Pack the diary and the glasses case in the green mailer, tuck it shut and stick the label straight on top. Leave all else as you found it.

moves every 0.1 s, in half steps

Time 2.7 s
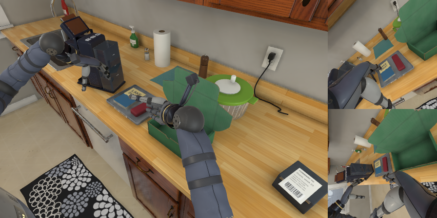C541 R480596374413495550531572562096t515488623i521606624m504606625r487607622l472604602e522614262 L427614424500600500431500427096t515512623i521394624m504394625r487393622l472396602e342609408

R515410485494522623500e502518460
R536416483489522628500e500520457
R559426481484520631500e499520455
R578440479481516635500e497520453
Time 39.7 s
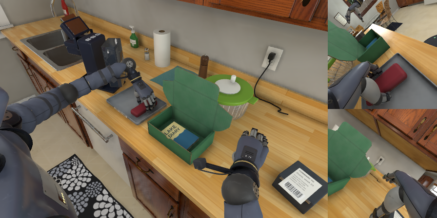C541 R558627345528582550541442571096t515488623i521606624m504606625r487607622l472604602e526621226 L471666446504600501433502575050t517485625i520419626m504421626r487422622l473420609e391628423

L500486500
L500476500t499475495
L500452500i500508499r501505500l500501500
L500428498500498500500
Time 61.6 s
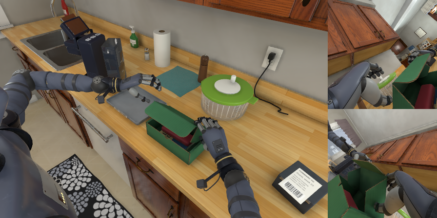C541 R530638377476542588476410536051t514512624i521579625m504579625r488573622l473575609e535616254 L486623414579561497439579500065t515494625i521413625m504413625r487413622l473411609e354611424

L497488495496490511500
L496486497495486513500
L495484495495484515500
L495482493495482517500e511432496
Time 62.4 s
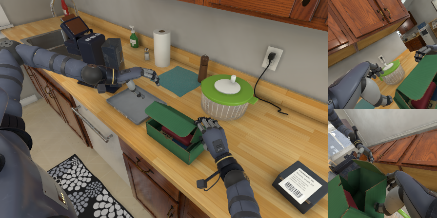C541 R530638377476542588476410536052t514512624i521579625m504579625r488573622l473575609e535616254 L483616412561579509424561475065t515494625i521413625m504413625r487413622l473411609e358580422

L513482476489474526500e557438491
L531490467489472526500
L545496458491472527500
L554502452491472527500
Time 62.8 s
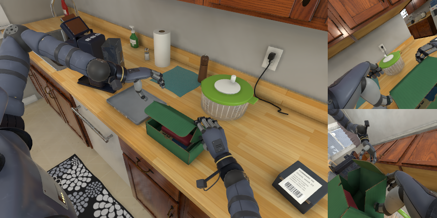C541 R530638377476542588476410536051t514512624i521579625m504579625r488573622l473575609e535616254 L489614405539591513421540453065t515494625i521413625m504413625r487413622l473411609e374565419

L557504450491472525500e621432457
L557504450491474525500e618442448
L556504452491474525500e613456443
L554508452491474525500e609472444
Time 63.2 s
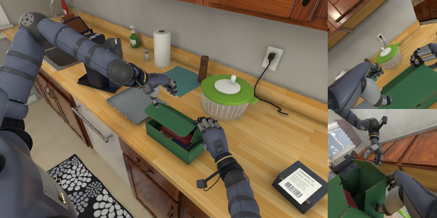C541 R530638377476542588476410536051t514512624i521579625m504579625r488573622l473575609e535616254 L500615395519597512427522436065t515494625i521413625m504413625r487413622l473411609e399553409

L549522457492478519500e595490452
L540536463493486513500e578504465
L525546478
L510548490500498502500
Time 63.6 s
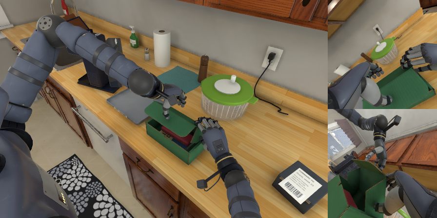C541 R530638377476542588476410536051t514512624i521579625m504579625r488573622l473575609e535616254 L507623388509599510431514429065t515494625i521413625m504413625r487413622l473411609e416553401

L503546496
Ri500498500m500499500r500499500l500499500 L498540498
Rt501496500i500508500m500508500r500515500l500514500 L496536497
Rt500495500i500509500m500509500r500514500 L496532497
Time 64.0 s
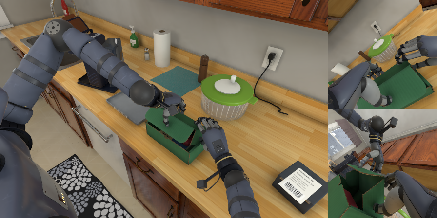C541 R530638377476542588476410536059t515508624i521582625m504583625r488581622l472584610e535616254 L507631387509599510431514429066t515494625i521413625m504413625r487413622l473411609e419557402

Rt500495500r500512500 L496520499e505502497
Lt501500499
Rt501500500
hold
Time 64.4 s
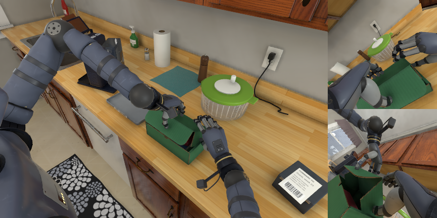C541 R530638377476542588476410536068t514504624i521587625m504587625r488588622l472589609e535616254 L507633387509599510431514429066t515495624i521413625m504413625r487413622l473411609e420557402

Lt500499500
Rt501502500
R507496495 Lt500498501
R524488484496500499500t501503501
R536488483490500500500
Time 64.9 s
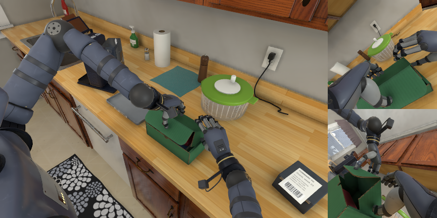C541 R532637375476543587476410537066t515506624i521587625m504587625r488588622l472589609e535615253 L507633387509599510431514429067t515495624i521413625m504413625r487413622l473411609e420557402

R536502501478498498500t500501500 Lt500498500
R532518523468498496500 L502502500t500498500
R528522536464498495500t499499500 Lt500498500
R528524536464500495500e503444558 Le502500498
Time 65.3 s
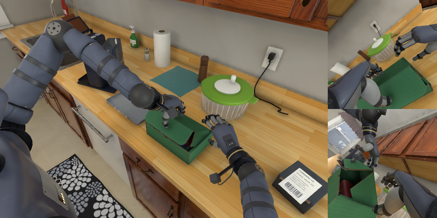C541 R539640378476560577474420554065t515507624i521587625m504587625r488588622l472589609e537606259 L507633387509599510431514428066t515494624i521413625m504413625r487413622l473411609e420557401

R528524534464500495500
R528524534464500495500
R526524534464500495500 Lt500497500
R526524536464500495500
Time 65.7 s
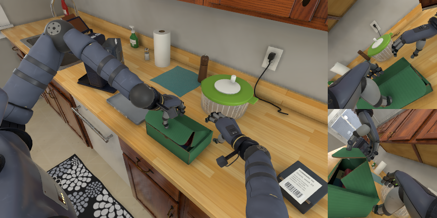C541 R545646384478578558471437573066t515506625i521587625m504587625r488588622l472589609e535596274 L507633387509599510431514428066t515494624i521413625m504413625r487413622l473411609e420557401

R526526536464500495500
R518532532470498496500e480502571 L501506504
R502542523480500496500e491524543 L506518511
R487546512e500528512 L509526516500498500500t500497501
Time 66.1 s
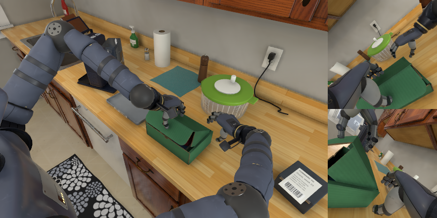C541 R548653390479589540469455584066t515506625i521587625m504588625r488588622l472589609e532595288 L507634388509599510431514428066t516494624i521413625m504413625r487413622l473411609e420558402

R482536500498500500500e503518495 L513528517497498504500
R483524495 L513524515495500505500
R487510495 L513522515493500505500
R489506496i502498501 L511518514495500503500
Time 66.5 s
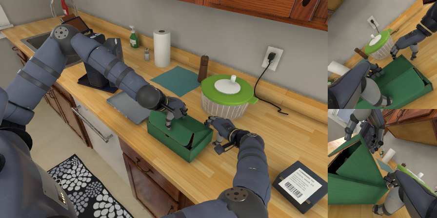C541 R546658390480590540470456584067t515506625i519589625m504588625r488588622l472589609e533598287 L510639390506600506432509428068t514496625i521413625m504413625r487413622l473411609e423561403

L506510509498500502500t501494500
R491504496 L502506502502500498500t501492500
Ri503496501 L496514497510500492500
Ri503495501 L493522493517500485500t502491500e507518505
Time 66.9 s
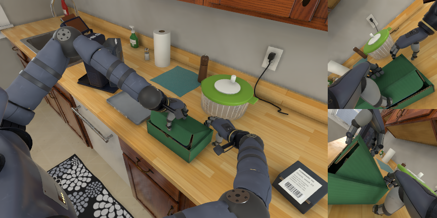C541 R546658389480589540470456585068t515506625i518590625m504588625r488588622l472589609e533597286 L510641391507599508432510428068t514497624i521413625m504413625r487413622l473411609e423562403

Ri504494501 L491526492518500483500t502491500e508528512
Ri504494501 L493522493515500485500t502491500
Ri504493501 L495514495t502491500
Ri504494500 L497510495t502491500
